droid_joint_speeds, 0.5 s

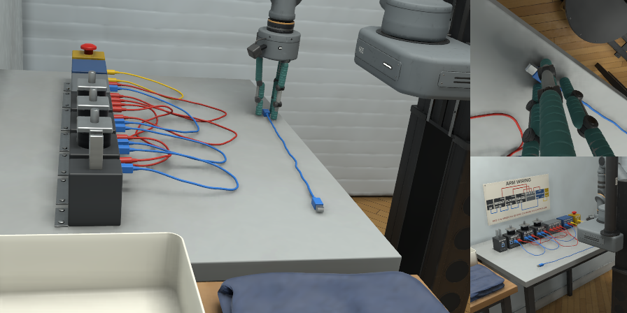R joints 106 -93 45 132 -8 3 95, 287 -212 16, 1 -1 -100, -98 19 -1, 32. Torso joints 787. Base. Camera 751 1243 495, -24 -90 -37, -97 22 10

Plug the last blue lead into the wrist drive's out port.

[-0.01, 0.01, 0.00, 0.00, 0.00, 0.00, 0.00, 0.89, 0.000, 0.000, 0.000, 0.000]
